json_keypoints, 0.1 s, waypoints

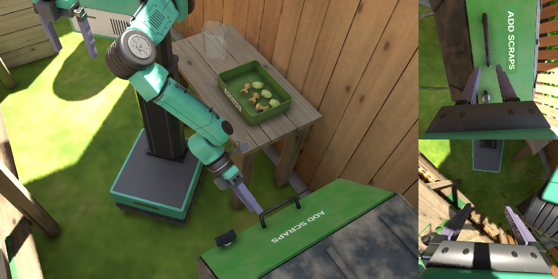R 328 40 1262, 0 0 -100, 0 100 0, 80. L 429 519 905, 37 74 -57, 41 42 81, 36. Camera 849 510 1756, -58 -16 -80, -27 96 0
{"right": {"points": [327.7, 39.5, 1381.8, 327.7, -10.5, 1261.8, 327.6, 89.5, 1261.9]}, "left": {"points": [384.6, 431.0, 973.3, 440.6, 531.1, 928.0, 417.8, 507.8, 882.8]}}

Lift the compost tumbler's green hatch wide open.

{"right": {"points": [328.3, 40.2, 1382.1, 328.3, -9.7, 1262.0, 328.2, 90.3, 1262.1]}, "left": {"points": [375.9, 462.4, 958.6, 426.5, 567.8, 919.7, 404.8, 546.2, 873.0]}}
